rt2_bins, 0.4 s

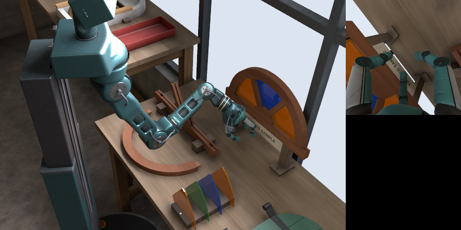R 585 106 169, 50 -9 -86, -59 69 -42, 58, tips 0 -37 153, 32 19 153, -32 19 152. Base. Camera 194 -1032 1329, 6 74 -67, 100 -9 -1

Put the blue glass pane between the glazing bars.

0 128 128 128 128 128 128 156 128 128 128 128 128 128 128 128 128 55 128 128
